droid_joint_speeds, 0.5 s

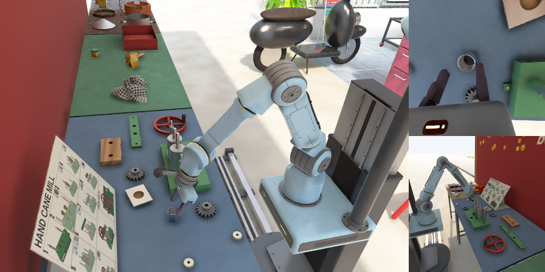R joints -24 29 -25 120 49 18 122, 563 40 869, 41 4 -91, 13 -99 1, 54. Torso joints 436. Base. Camera 687 793 1650, -23 -79 -57, -97 24 5

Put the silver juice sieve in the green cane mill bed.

[0.03, 0.08, 0.05, -0.04, 0.05, -0.03, -0.01, 0.36, 0.000, 0.000, 0.000, 0.000]
